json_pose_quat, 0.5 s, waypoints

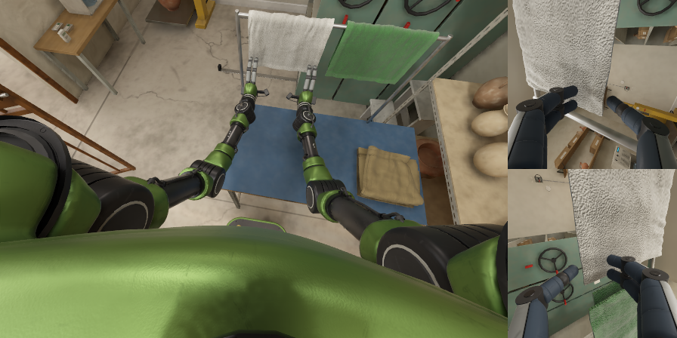R 806 -123 1099, 88 0 47, -47 0 88, 41, tips 0 -29 145, 12 29 146, -12 28 146. L 805 124 1104, 88 0 47, 47 0 -88, 41, tips 0 30 145, 12 -29 146, -12 -29 146. Base. Camera 90 9 1720, 35 6 -94, 16 -99 0
{"right": {"position": [0.806, -0.123, 1.099], "rotation": [0.607, 0.365, 0.363, 0.605], "gripper": 0.041, "thumb": [0.000, -0.029, 0.145], "index": [0.012, 0.029, 0.146], "middle": [-0.012, 0.028, 0.146]}, "left": {"position": [0.805, 0.124, 1.104], "rotation": [0.607, -0.364, 0.365, -0.605], "gripper": 0.041, "thumb": [0.000, 0.030, 0.145], "index": [0.012, -0.029, 0.146], "middle": [-0.012, -0.029, 0.146]}, "base": [0.000, 0.000, 0.000]}

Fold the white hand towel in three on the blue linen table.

{"right": {"position": [0.808, -0.123, 1.107], "gripper": 0.023, "thumb": [0.000, -0.017, 0.143], "index": [0.012, 0.019, 0.145], "middle": [-0.012, 0.019, 0.145]}, "left": {"position": [0.808, 0.123, 1.112], "gripper": 0.021, "thumb": [0.000, 0.016, 0.143], "index": [0.012, -0.018, 0.144], "middle": [-0.012, -0.018, 0.144]}}
